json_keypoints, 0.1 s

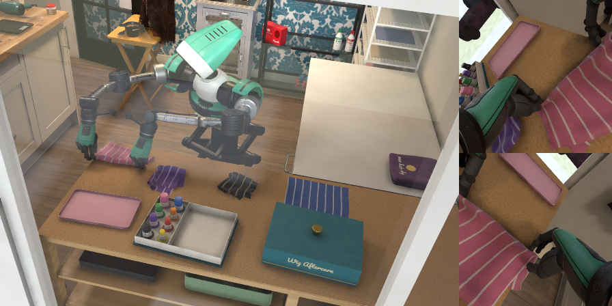R 708 -157 824, -15 -8 -99, 83 53 -17, 29, tips 15 25 125, 25 69 127, 7 69 125, -10 40 62, -21 40 57. L 627 41 823, -17 -7 -98, -96 -21 18, 0, tips 12 -40 126, 24 -48 125, 1 -50 126, -10 -43 56, -22 -41 51. Base. Camera 1626 1178 1993, -67 -46 -59, -60 79 7
{"right": {"points": [725.7, -148.0, 942.7, 687.5, -169.9, 828.4, 728.2, -144.2, 820.3], "thumb": [15.0, 25.2, 125.2], "index": [24.6, 68.9, 127.3], "middle": [6.5, 69.1, 125.4], "ring": [-9.6, 40.4, 61.8], "little": [-21.4, 39.6, 56.7]}, "left": {"points": [647.5, 49.3, 940.8, 617.6, 38.6, 824.6, 636.8, 42.7, 821.0], "thumb": [12.3, -40.0, 125.6], "index": [24.0, -47.6, 124.8], "middle": [1.5, -49.7, 126.4], "ring": [-9.7, -42.6, 55.7], "little": [-21.9, -41.4, 51.2]}, "base": [0.0, 0.0, 0.000]}

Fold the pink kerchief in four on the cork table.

{"right": {"points": [718.9, -154.1, 946.2, 667.2, -173.9, 833.4, 731.8, -139.2, 822.1], "thumb": [15.0, 12.2, 124.2], "index": [24.1, 81.2, 124.7], "middle": [6.5, 81.1, 125.4], "ring": [-9.7, 40.2, 65.7], "little": [-21.4, 39.6, 58.7]}, "left": {"points": [647.2, 48.4, 940.2, 617.0, 38.5, 824.1, 636.3, 42.2, 820.5], "thumb": [16.9, -65.2, 115.9], "index": [20.9, -39.3, 121.8], "middle": [5.3, -37.7, 119.8], "ring": [-9.9, -42.1, 55.8], "little": [-21.5, -41.3, 51.7]}, "base": [-0.1, 0.0, 0.000]}
